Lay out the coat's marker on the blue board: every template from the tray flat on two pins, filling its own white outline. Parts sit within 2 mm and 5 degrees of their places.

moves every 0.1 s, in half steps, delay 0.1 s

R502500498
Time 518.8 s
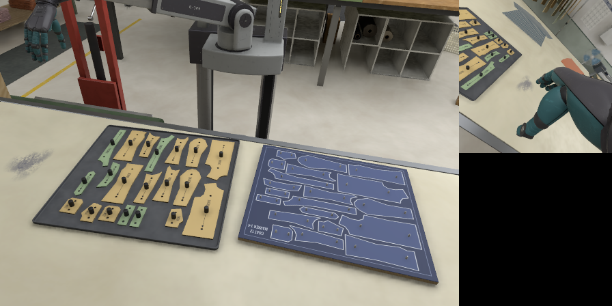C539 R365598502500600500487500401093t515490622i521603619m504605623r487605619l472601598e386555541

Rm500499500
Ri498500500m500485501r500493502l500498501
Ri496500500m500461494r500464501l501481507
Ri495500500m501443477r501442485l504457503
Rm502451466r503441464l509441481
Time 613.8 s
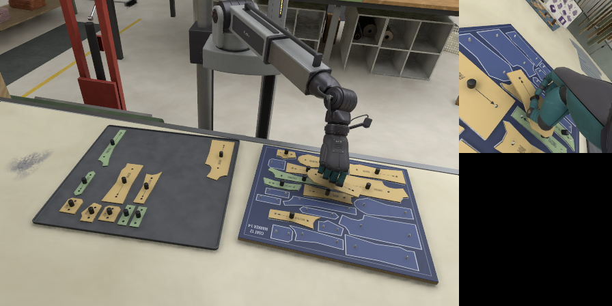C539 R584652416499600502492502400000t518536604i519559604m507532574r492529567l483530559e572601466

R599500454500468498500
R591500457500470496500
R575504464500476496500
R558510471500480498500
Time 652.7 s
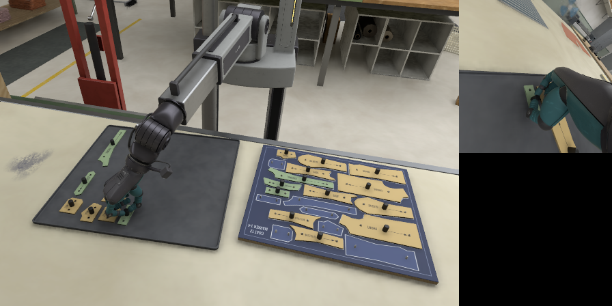C539 R439664393500600499422500438000t518535604i519558604m507534581r492530573l483531565e467611437

R500482500m500499496r500499496l501500497
R506470500500498500500t499502498m500499496r500499496l501500498
R514460501500494500500m500499496r500499496l500500498
R530460504502486500500
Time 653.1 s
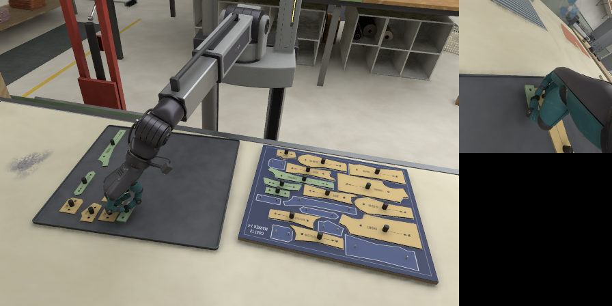C539 R440659393500600499422500437000t518535604i519559604m507533576r492529569l483531560e467608437

R549468508502478500500m500500497r500500497
R573478510500468500500
R591484513500460500500
R604492516500454498500
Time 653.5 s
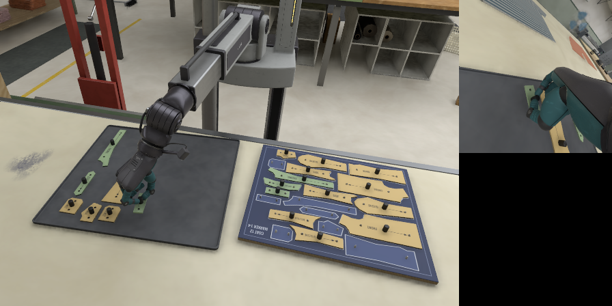C539 R452653395499600500435500424000t518535604i519559604m507532573r492529567l483530559e473602441

R610498516502450498500
R614500517502448498500
R614500517500448498500
R614502517500448498500
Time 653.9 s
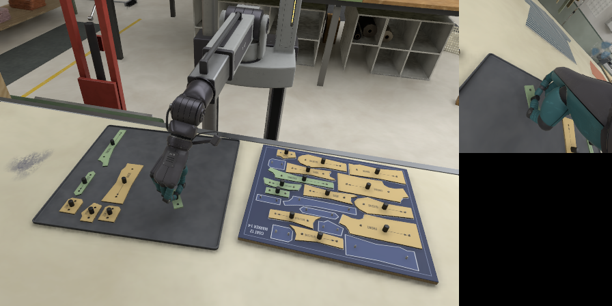C539 R475652399499600500465500406000t518535604i519559604m507532573r492529567l483530559e485601449

R614502517502450498500
R614500515502450498500
R616500517502448498500
R614502517502448498500
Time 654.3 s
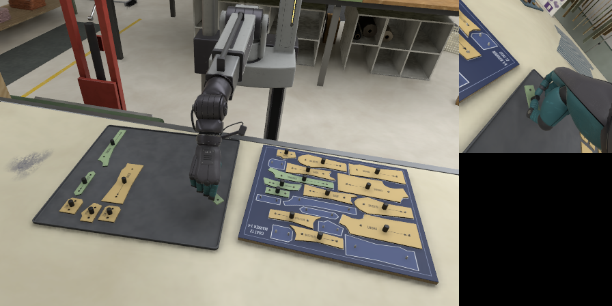C539 R499652403499600501501501400000t518535604i519559604m507532573r492529567l483530559e497601454

R614502517500448498500
R605500514500452496500
R597502515502456496500
R581506512502462498500
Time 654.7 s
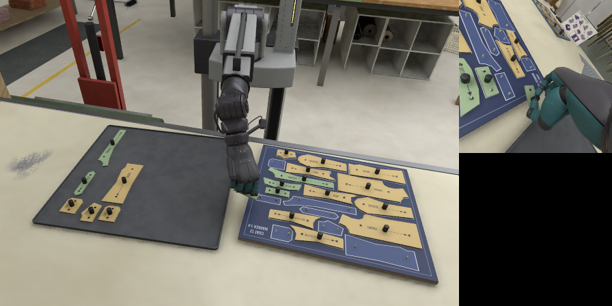C539 R521652406498600500535501406000t518535604i519559604m507532573r492529567l483530559e509601455

R565512509502470498500
R542520505502480498500
R524524502500488498500
R512522501500494498500
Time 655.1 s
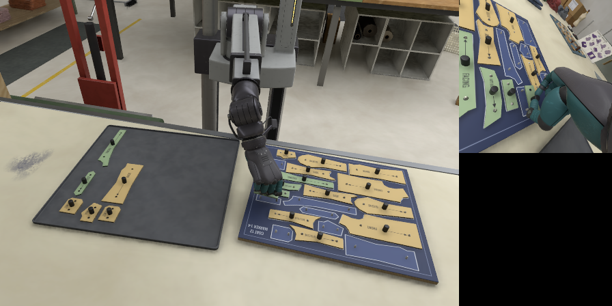C539 R534655408498600501553502415000t518535604i519559604m507532573r492529567l483530559e516603454

R504516500
hold
hold
R500500500
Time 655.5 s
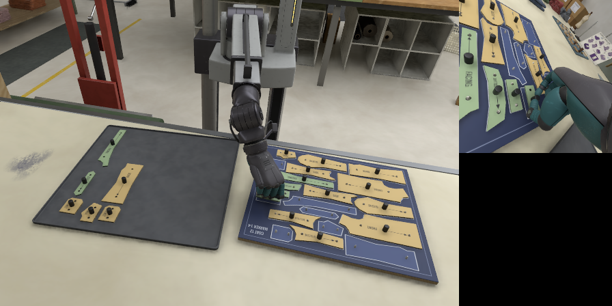C539 R535658408499600501554501416000t518535604i519559604m507532573r492529567l483530559e517606454

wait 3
R498502498502496500500
R500506500502492500500
R500512500
R498516500500496500500
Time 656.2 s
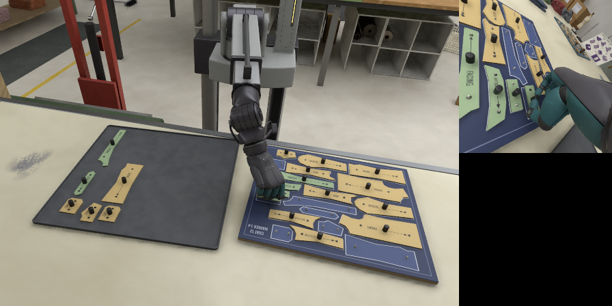C539 R535659408499600501556502417000t518535604i519559604m507532573r492529567l483530559e517606453

R498514500
R498508500
hold
hold
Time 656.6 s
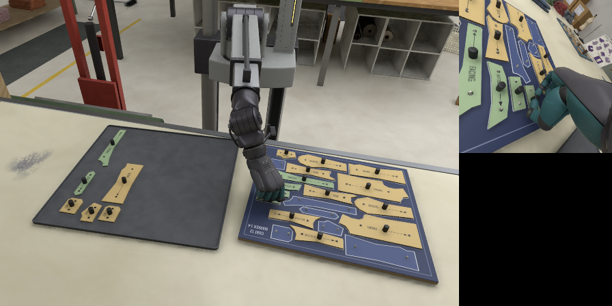C539 R535661408499600501558502418000t518535604i519559604m507532573r492529567l483530559e516608453

Rt500501499i501496498
R498502498i500499499r500500499
Rt500499500i500501500r500500501
Rr499500500
Rt500499500i500501500r500500499
R500496500t500498500r500500499
R498490500t500496502i499503501
R492478501t500493500i499507501m500501503r500501503l500500502
